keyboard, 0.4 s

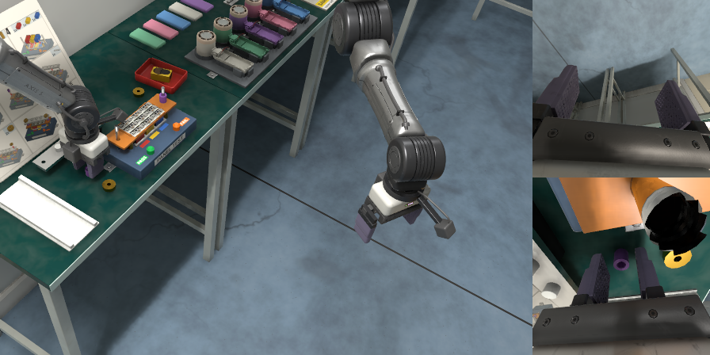R -288 992 864, 0 100 0, 86 0 -51, 34. L 319 810 623, 0 100 0, -88 0 -48, 94. Base. Camera 1022, 9 75 66, 99 -12 0

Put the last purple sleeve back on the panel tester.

R> f13 x26
